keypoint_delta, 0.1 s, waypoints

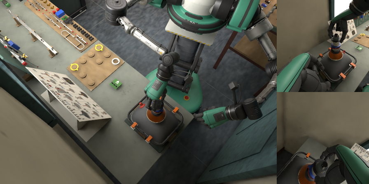R 84 875 377, 10 99 -9, -68 0 -73, 48, tips 15 15 124, 24 78 125, 6 78 125, -10 40 64, -21 39 58. L 270 887 337, -21 88 43, 89 -1 45, 21, tips 15 -21 125, 15 -72 125, 6 -43 74, -10 -40 66, -21 -39 60. Base. Camera 1152, 0 90 44, 100 0 0

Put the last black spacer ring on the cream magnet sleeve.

R501507500495501497501500504t500501500i500499500m500499500r500500500l500500500 L501500501503500502495500497t499501500i500500501m501499498r500500499l500500500 B500500500
